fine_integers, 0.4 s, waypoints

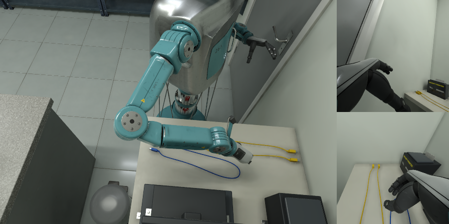R 399 -302 115, -6 47 -88, 99 -8 -12, 24, tips 15 26 124, 21 65 125, 4 66 125. L 279 192 132, 52 -80 -30, -80 -32 -51, 96, tips 15 12 123, 21 -106 124, 4 -106 125. Base. Camera 312 -715 936, -26 42 -87, 83 56 3
39907,-30236,11540,-20133,-18022,-3871,2432,1520,2640,12410,2101,6510,12516,420,6634,12543,27863,19211,13246,16626,-16571,16804,9600,1513,1195,12311,2122,-10565,12425,408,-10618,12530,0,0,0

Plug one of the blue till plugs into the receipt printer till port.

31951,-35235,8010,-17042,-21611,396,2359,1516,2761,12438,2102,6541,12564,420,6618,12539,27861,19228,13222,16627,-16572,16804,9600,1512,1192,12311,2123,-10560,12426,408,-10614,12531,-6,15,0
